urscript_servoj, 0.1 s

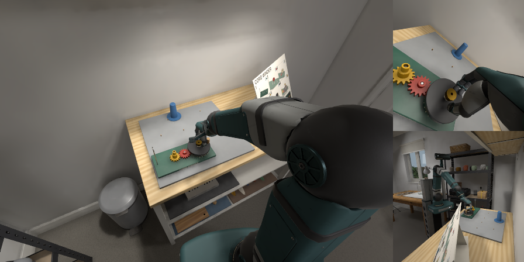R joints -9 1 131 11 0, 497 87 81, 0 0 -100, 99 16 0, 30, tips 15 24 124, 24 69 126, 6 69 125. Torso joints 476. Base. Camera 20 164 630, 70 -8 -71, -11 -99 0
servoj([-0.1617, 0.0179, 2.2854, 0.1929, 0.0004])
rq_move(175)
set_thumb([0.015, 0.024, 0.124])
set_index([0.024, 0.069, 0.126])
set_middle([0.006, 0.069, 0.125])
set_torso([0.476])
set_base([0.000, 0.000, 0.0000])

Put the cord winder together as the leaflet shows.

servoj([-0.1395, 0.0433, 2.2560, 0.1969, -0.0035])
rq_move(174)
set_middle([0.007, 0.069, 0.125])
set_base([0.000, 0.000, 0.0001])
